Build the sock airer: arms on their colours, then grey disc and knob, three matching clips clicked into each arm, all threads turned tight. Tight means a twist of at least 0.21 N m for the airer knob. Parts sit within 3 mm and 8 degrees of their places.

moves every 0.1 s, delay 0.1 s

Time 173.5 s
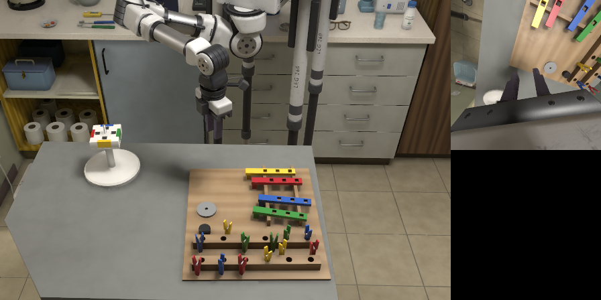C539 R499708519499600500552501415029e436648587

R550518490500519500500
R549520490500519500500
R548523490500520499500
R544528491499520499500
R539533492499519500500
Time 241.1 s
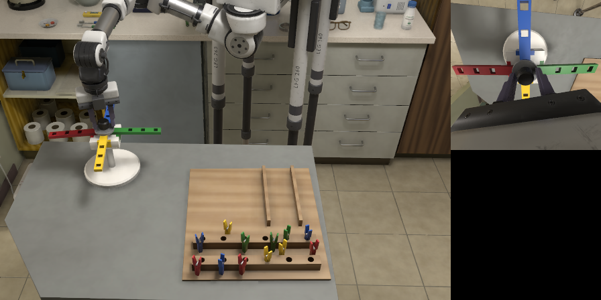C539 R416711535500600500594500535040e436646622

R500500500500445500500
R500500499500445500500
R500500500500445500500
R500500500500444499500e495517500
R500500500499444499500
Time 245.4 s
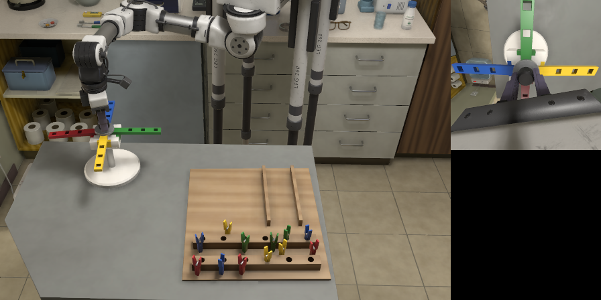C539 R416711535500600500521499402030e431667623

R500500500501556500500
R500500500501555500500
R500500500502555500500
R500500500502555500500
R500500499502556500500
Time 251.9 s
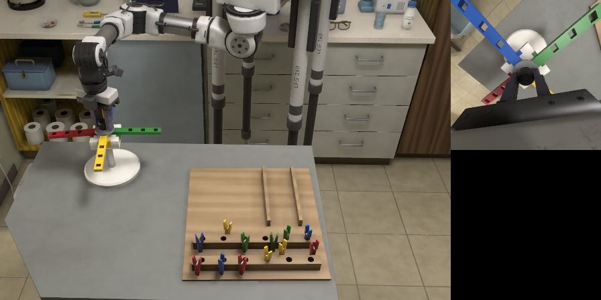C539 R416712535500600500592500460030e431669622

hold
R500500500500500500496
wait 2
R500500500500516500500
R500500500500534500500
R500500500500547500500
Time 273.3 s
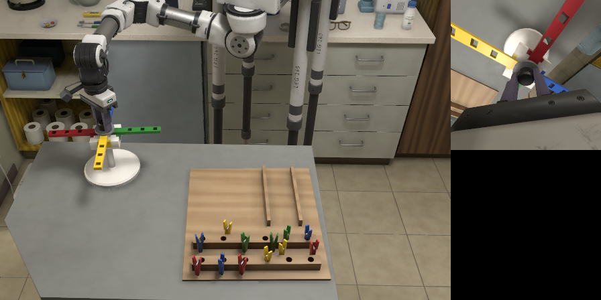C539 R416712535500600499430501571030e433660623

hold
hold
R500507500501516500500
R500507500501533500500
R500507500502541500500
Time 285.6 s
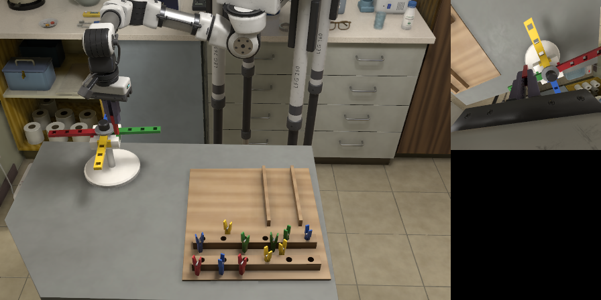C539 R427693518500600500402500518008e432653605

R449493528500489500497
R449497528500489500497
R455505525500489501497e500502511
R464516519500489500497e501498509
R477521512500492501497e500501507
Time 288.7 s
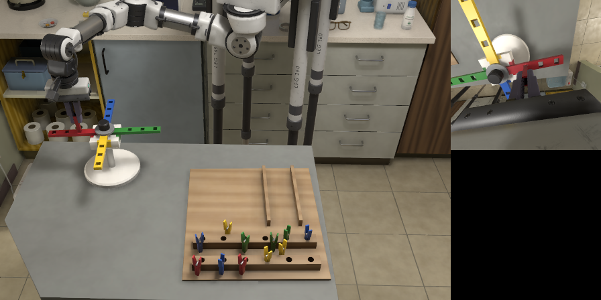C539 R398706533500600500400500494008e432659616

R500512500500500500497
R500516500500500500497
R500516500500500500497
R501513500500500500497
R500509500500500501497
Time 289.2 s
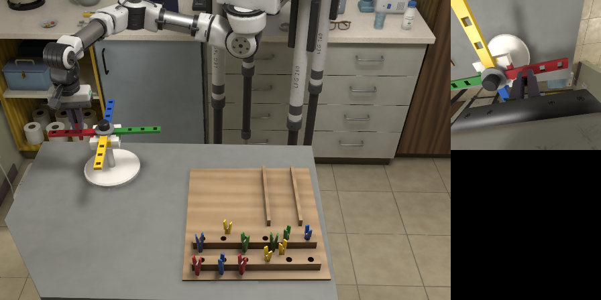C539 R397712533500600500400500494008e431662616

R500505500500500501497
R500502500500500500500
R500502500500500499497
R500502500500500499497
R500503500500500500497
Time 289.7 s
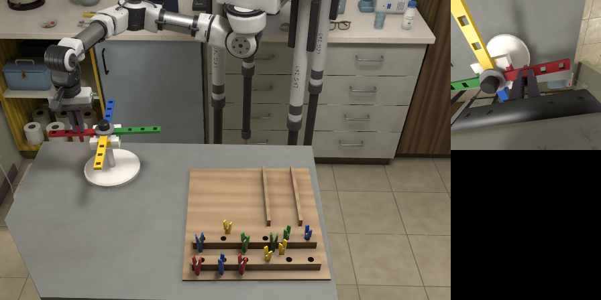C539 R398713533500600500400500494008e431663617

R500504500500500500497
R500506500
hold
R500506500500500500497
hold
R500506500501500499497
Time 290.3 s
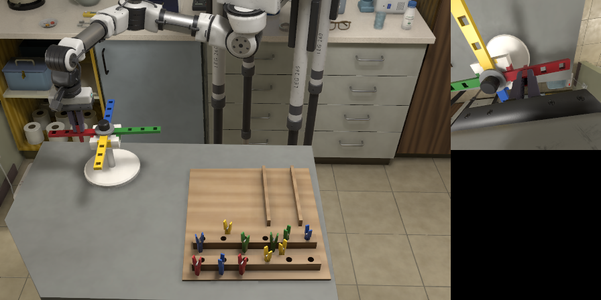C539 R398714533499600499400499494008e431663617

R500506500501500499497
R500506500500500500497
R500506500500500500500
hold
R500508500501500499497
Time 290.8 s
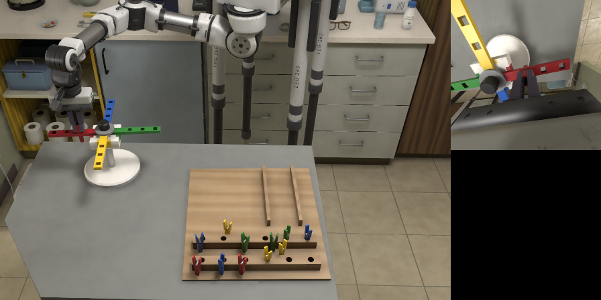C539 R398714533499600500400499494008e431663617

R500510500500500499497
R500511500500500499497
R500510500
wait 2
R500504500
R500499500
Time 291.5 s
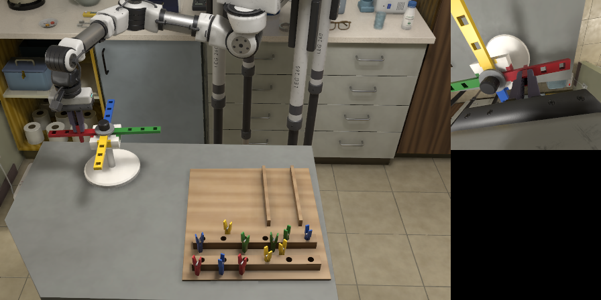C539 R398714534500600499400500494008e431663617

R500498500501500500497
R500497500500500500497
hold
hold
hold
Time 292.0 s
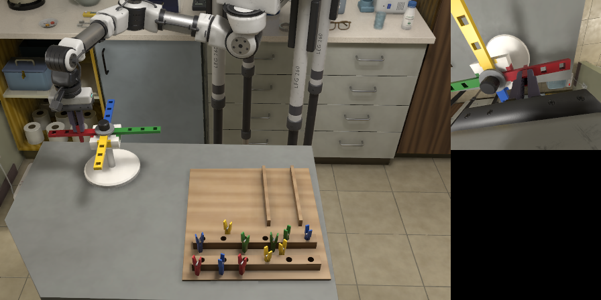C539 R398714534500600499400499494008e431663617

hold
R500498500500500499516
R500499500
hold
R500500500
R500501500501500500500
hold
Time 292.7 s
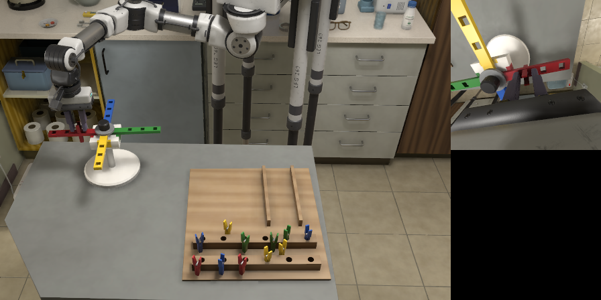C539 R398713533500600499400500494024e431663617

hold
hold
R500491500
R501480499
R506467495500497500500
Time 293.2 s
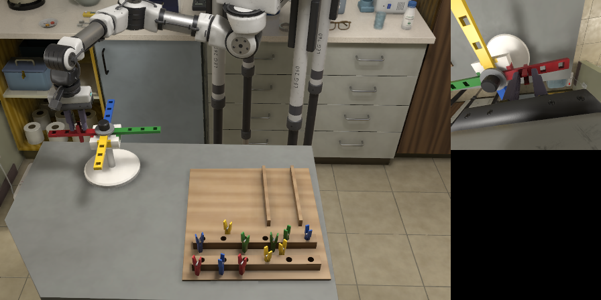C539 R397711533500600500400500494024e431662617

R514461489500493500500
R526464478500491500500
R536473469500491500500
R542486463500491500500
R544495462500491499500
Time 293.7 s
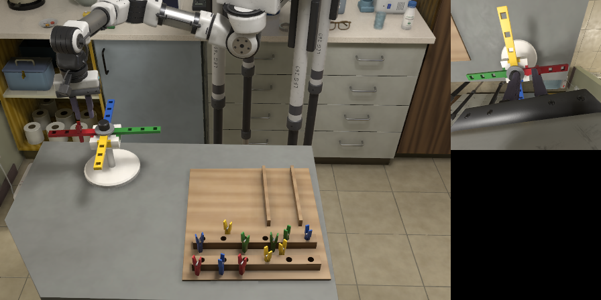C539 R409695524500600500402500481024e432654610

R545503462500491499500
R545508462500491500500
R545512462500492500500
R545513462500492500500
R544513462499491500500
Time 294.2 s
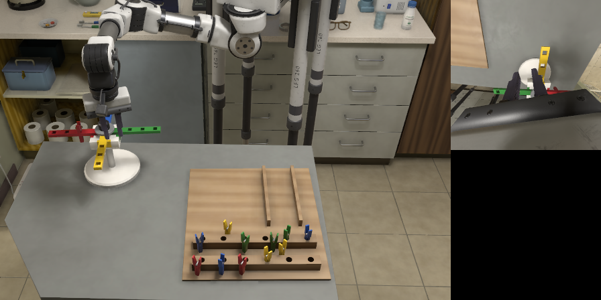C539 R432698504500600500406500467024e433653595

R544513462499491500500
R544513463500491500500
R544513462500491500500
R544514462500491500500
R544514462500492500500
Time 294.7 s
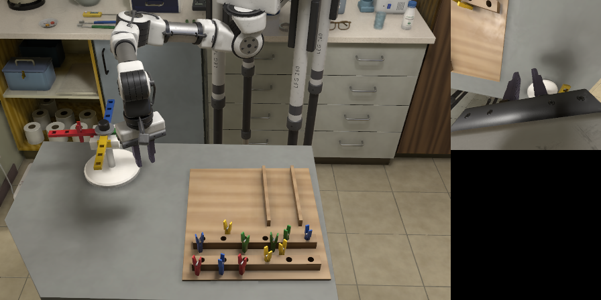C539 R455705484500600500412500452024e438656574

R545513463500492500500
R545513463499491500500
R544513462499491500500
R544514462500491500500
R544514463500491500500
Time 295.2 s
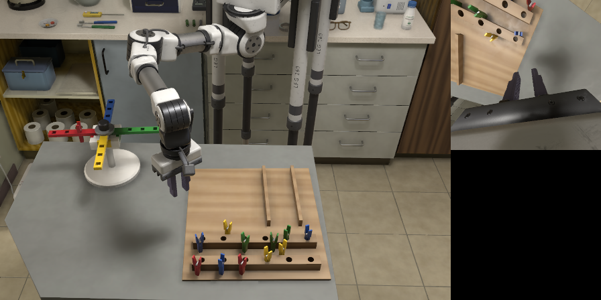C539 R478712465500600500421500439024e449659553

R544513463499491500500
R544513463499492500500
R545514462499492500500
R544516462500491500500
R542518464500491500500
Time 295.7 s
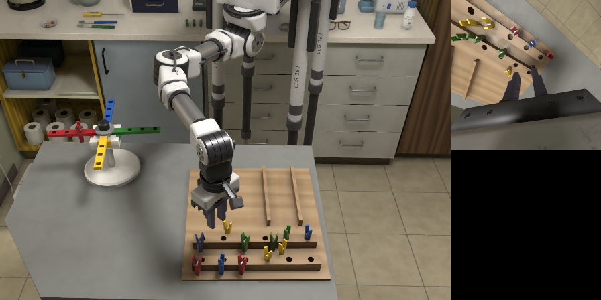C539 R500718446500600500431500428024e468664532

R534522471499491500500
R525525479499492500500
R512524489499495500500
R504518496
R499510499
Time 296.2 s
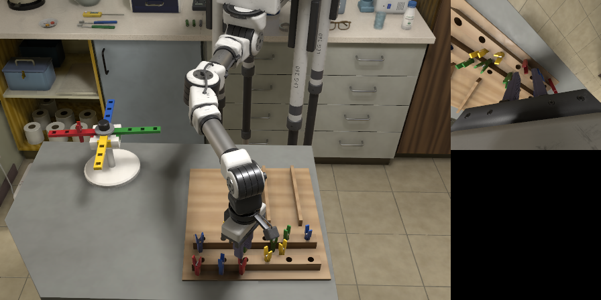C539 R514730434500600500441500419024e489672521

hold
hold
hold
R500507502500497500500
R500515503500494500500
R500520503
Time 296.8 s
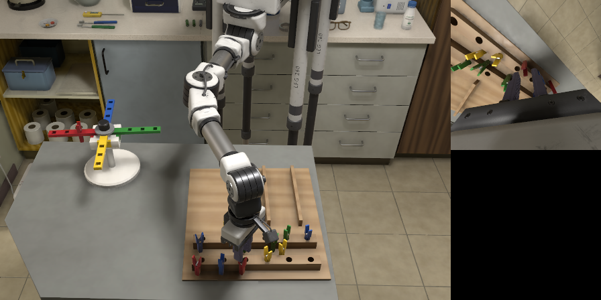C539 R514732434500600500442500419024e488673521

R500518501
R500513500
R500509500500500500482
R500506500
R500504500
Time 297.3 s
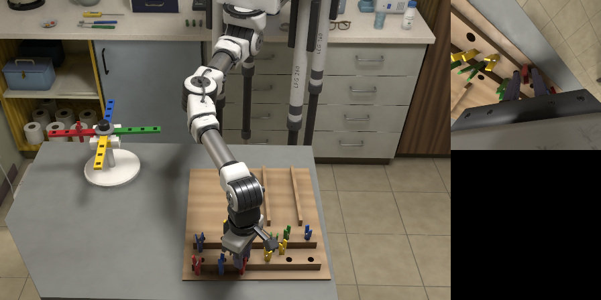C539 R514740435500600500445500416024e487677521

hold
hold
hold
hold
R500500500500500500497
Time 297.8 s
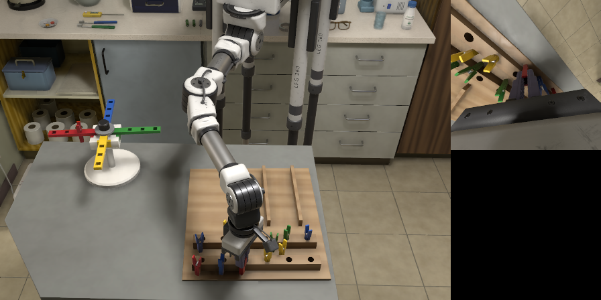C539 R514741435500600500445500416008e487678521

R500500500500500500497
R500500500500500500497
R500500500500500500497
R500495500500500500497
R500486500500500500497
R499473501500502500497
R496460503500505500497
R489453508500508500497
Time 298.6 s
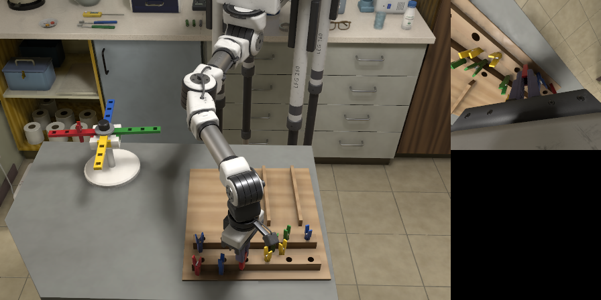C539 R513734435500600500444500417008e487675521

R480452515500508500497
R470457522500509500497
R463463528500509500497
R459471531501509499497
R456478534501508500497
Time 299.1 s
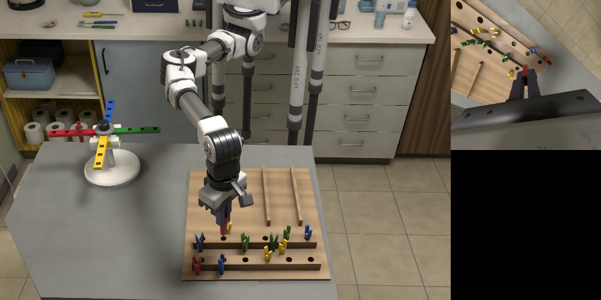C539 R500712446500600499432499427008e473662529

R455483535501508500497
R454486536500509500497
R454489536500509499497
R453491536501509500497
R453491536501508500497e472498537
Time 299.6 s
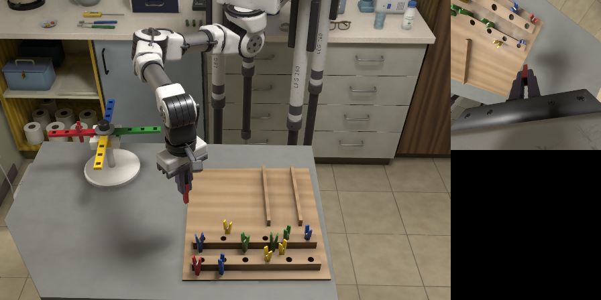C539 R477704464500600499421500438008e453656548

R454491536501508500497
R453492536500509500497
R453491536500509500497
R453491536500509500497
R454491536501508500497
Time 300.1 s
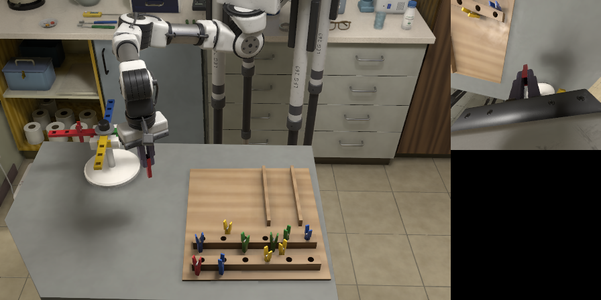C539 R453700482500600499413500451008e440655569

R454492536501508500497
R453491536500508500497
R453491536500509500497
R453491536500509500497
R453492536500509500497
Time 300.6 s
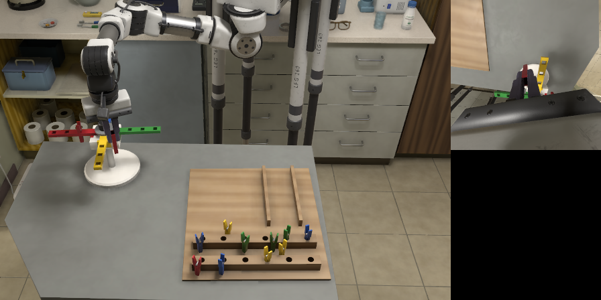C539 R429695501500600500406500465008e434653588

R453492537500509500497
R453492537501508500497
R454492536501508500497
R454494536500509500497
R453498536500509501497
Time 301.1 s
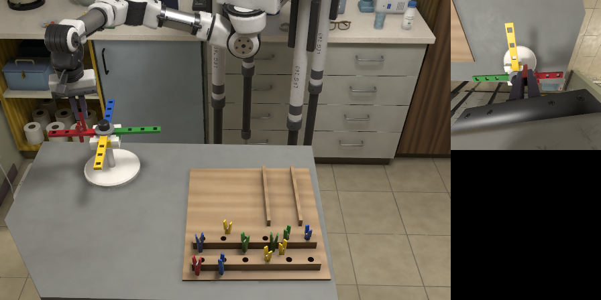C539 R405691520501600500402500479008e433652602

R458507533500509501497
R468517525500508500497
R480522516500506500497
R490520507501503500497
R498513501501501500497
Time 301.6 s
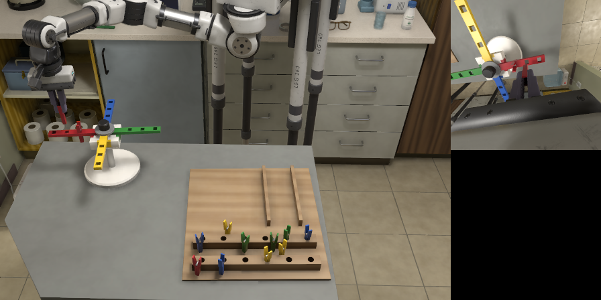C539 R388697533500600500400500493008e432655610

R500507499500500500497
R500502500500500501497
R500500500500500501497
R500500500500500500497
R500500500500500500497
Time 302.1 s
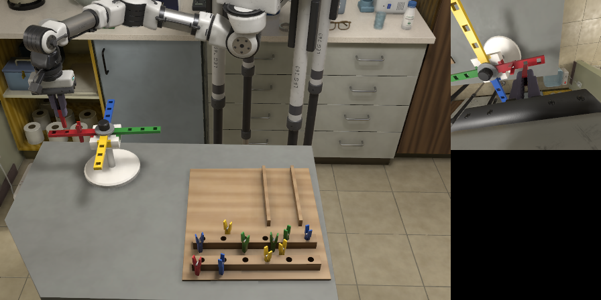C539 R388700533500600500400500493008e432657610

R500500500500500500497
R500500500500500500497
R500500500500500500497
R500500500500500500497
R500500500500500500497
R500503500500500500497
R501507501500500500497
R501511501500501500497
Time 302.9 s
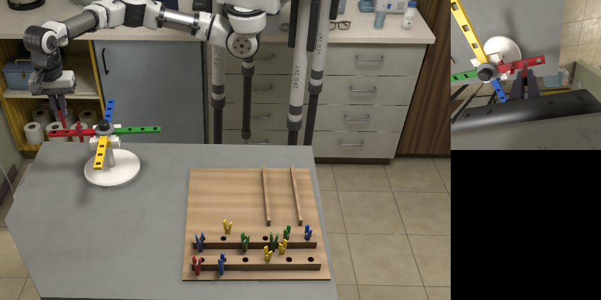C539 R388700533500600500400500493008e432657610

R500512500500501500497
R500511500500500500497
R500509500500500500497
R500506500500500500497
R500503500500500500497
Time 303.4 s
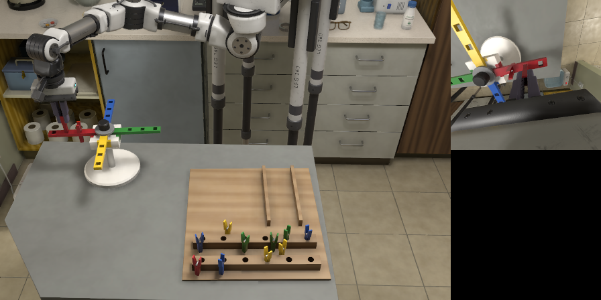C539 R388706533500600500400500494008e431660611

R500501500500500500497
R500500500500500500497
R500500500500500500497
R500503500500500500497
R500510500500500500497
R500516500500500500497
R500518500500500500497
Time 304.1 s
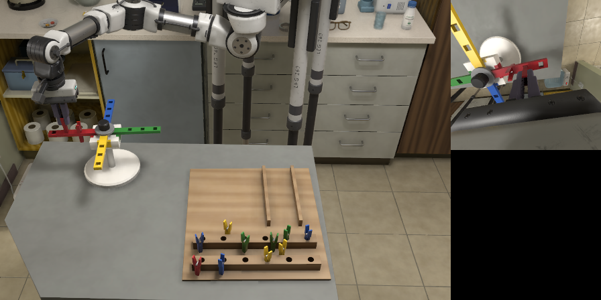C539 R388708533500600500400500494008e431661612

R500516500500500500497
R500512500500500500497
R500511500500500500497
R500514500500500500497
R500517500500500499497
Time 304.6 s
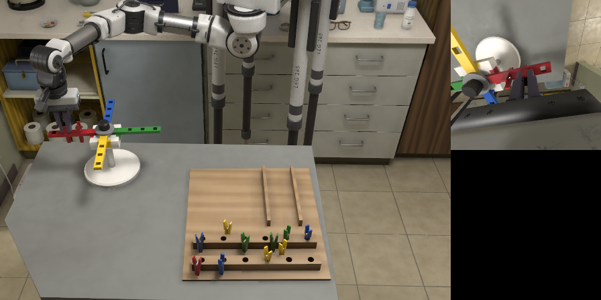C539 R388714533499600500400499494008e430664612

R500516500500500499497
R500516500501500499497
R500516500501500499497
R500516500500500499497
R500511500500500499497
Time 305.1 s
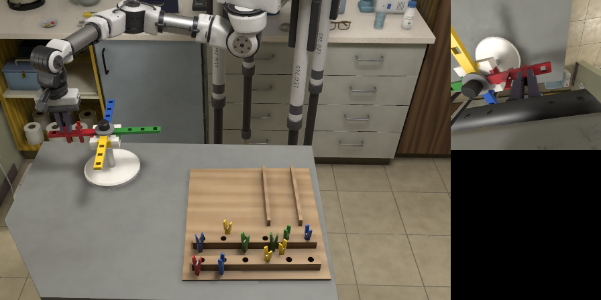C539 R388714533499600500400499494008e430664612

R500502500501500499497
R500498500501500500497
R500497500500500500497
R500497500499500500497
R500497500500500499497
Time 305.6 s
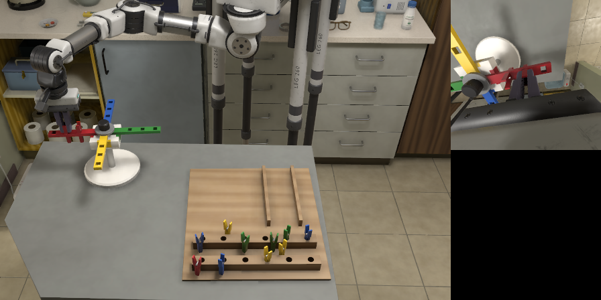C539 R388714533499600500400499494008e430663613

R500497500500500499497
R500498500500500500497
R500497500500500500497
R500498500500500499497
R500498500500500499516
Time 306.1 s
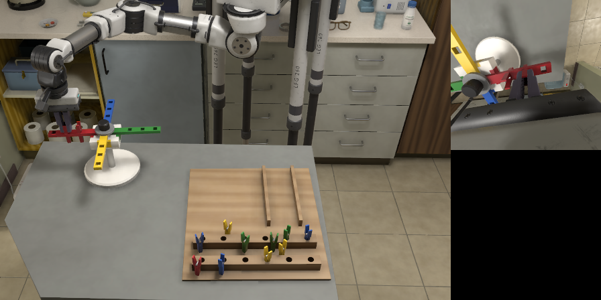C539 R388714533499600500400499494008e430663613

R500499500
R500500500
hold
hold
hold
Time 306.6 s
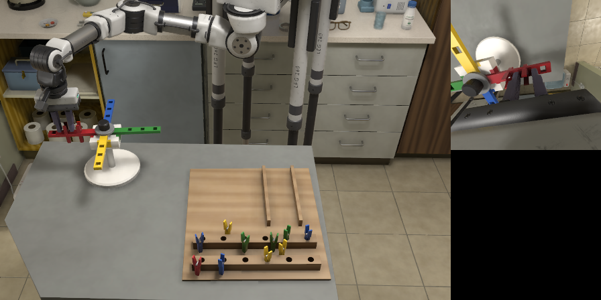C539 R388714533500600500400500494024e430663613

hold
R500491500
R501480499500499500500
R506467494500495500500
R512461487500491500500
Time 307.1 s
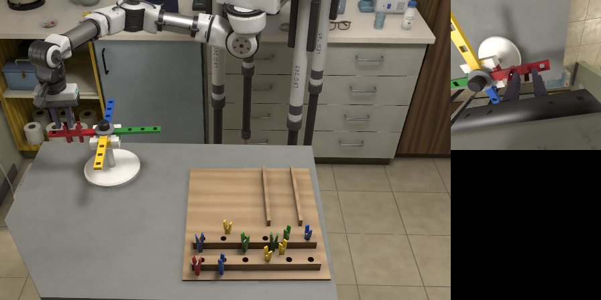C539 R389709533500600500400500493024e431662612

R523465476500487500500
R532474466500486500500
R539487461500486500500
R541496458500486500500
R541504458500486500500
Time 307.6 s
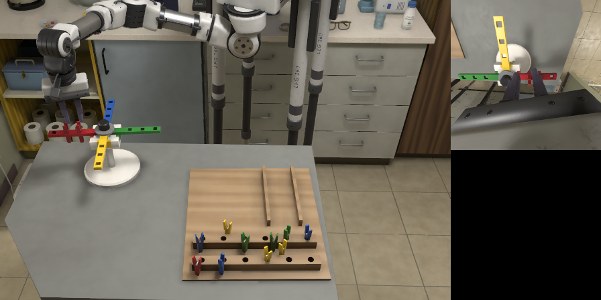C539 R403695518500600500404500470024e432654603

R541509458500486500500
R541513459500486500500
R541514459500486500500
R541514459500486500500
R540514459500486499500
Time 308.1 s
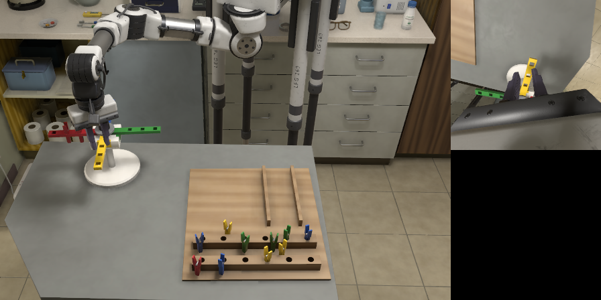C539 R424700497500600500415500448024e434656587

R540515459500486499500
R540515459499486500500
R541514460499486500500
R540514460500486500500
R540514459500486500500
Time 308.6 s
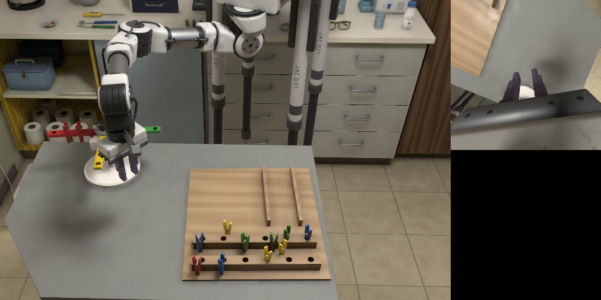C539 R445708476500600500431500428024e440660567

R540515459499486500500
R541515460499486500500
R540514460500486500500
R541514459500486500500
R540515459500486500500
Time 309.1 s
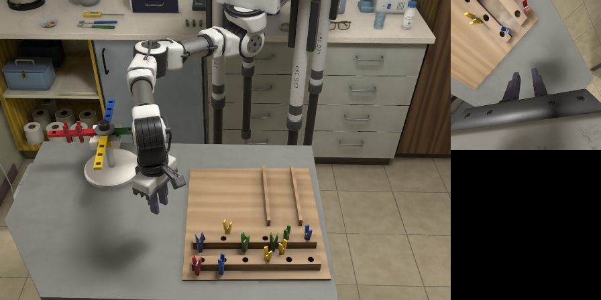C539 R465715455500600501451501413024e453664546

R540517460499486500500
R538518461499486500500
R531523468499487500500
R522526477499488501500
R511524488
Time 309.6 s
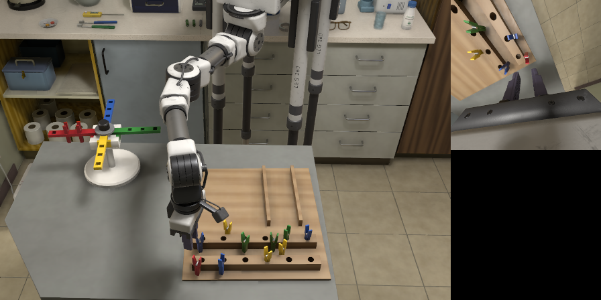C539 R484725436500600500473501404024e476670527

R504517496500497500500
R500509500
R500504500
hold
hold
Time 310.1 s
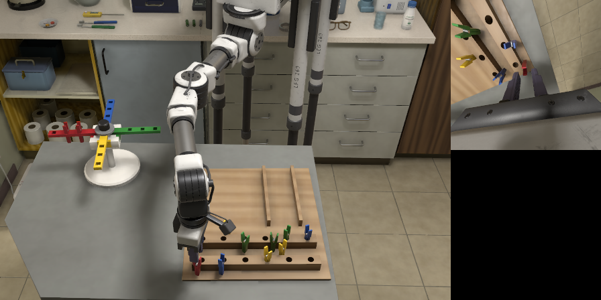C539 R486731434500600500478501403024e481674524

hold
R500507502499505500500
R501515503499509500500
R500519503500507500500
R500517501
R500513500
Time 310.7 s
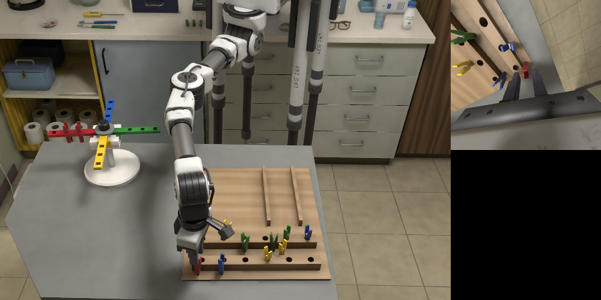C539 R486736435500600500470500405024e479676525

R501509500500500500482
R500505500
R500504500
hold
hold
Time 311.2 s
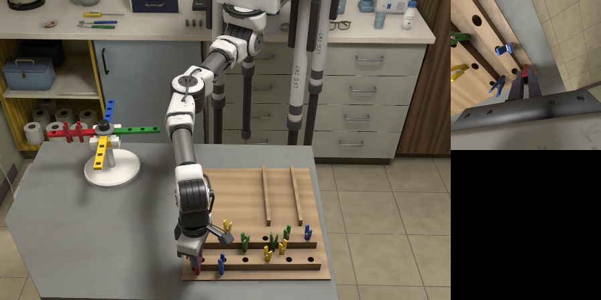C539 R486740435500600500469500405009e479679525

hold
R500501500500500500497
R500501500500500500497
R500501500500500500497
R500501499500500500497
R500501499500500500497
R501501500500500500497
R501501500500500500497
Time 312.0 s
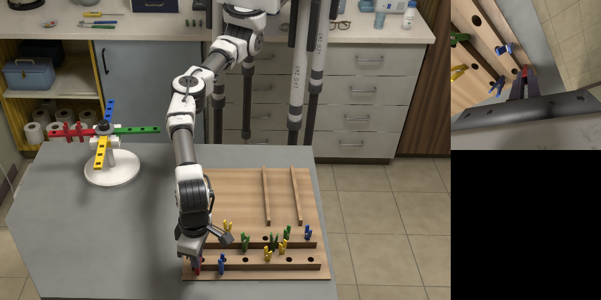C539 R486740435500600500469500405008e479679525

R500500500500500500497
R500492500500500500497
R499481500500501500497
R497466502500505500497
R494455505500509500497
